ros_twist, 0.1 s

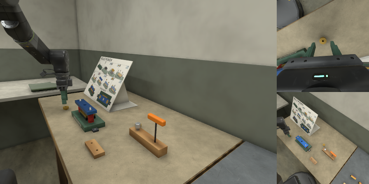R 290 567 56, 0 0 -100, 9 100 0, 52. Base. Camera 330 -331 342, 38 88 -28, 92 -39 2

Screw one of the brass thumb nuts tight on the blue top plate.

twist: {linear: {x: 0.001, y: 0.000, z: -0.089}, angular: {x: 0.00, y: 0.00, z: 0.00}}
gripper: {position: 0.052}
cmd_vel: {linear: {x: 0.000, y: 0.000}, angular: {z: 0.00}}
